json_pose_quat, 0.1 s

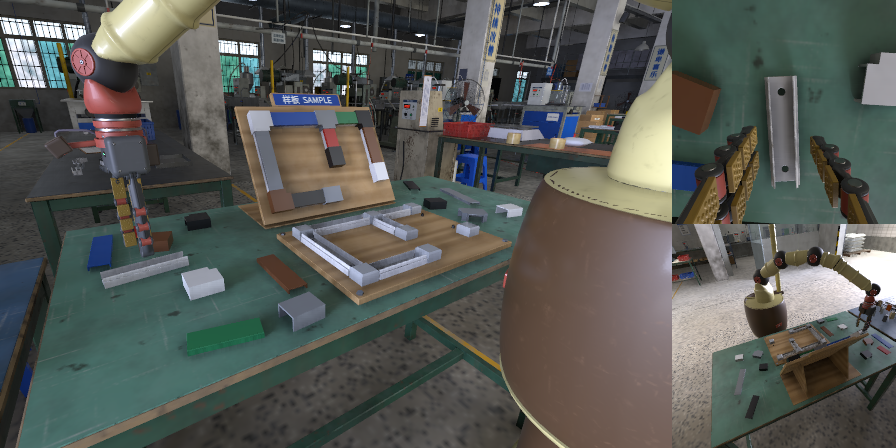R 707 411 67, 0 0 -100, -99 14 0, 52. Base. Camera 98 597 307, 61 -71 -36, -75 -66 2
{"arm": {"position": [0.707, 0.411, 0.067], "rotation": [0.001, -0.654, 0.756, 0.000], "gripper": 0.052}, "base": [0.000, 0.000, 0.000]}

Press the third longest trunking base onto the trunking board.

{"arm": {"position": [0.707, 0.412, 0.066]}}
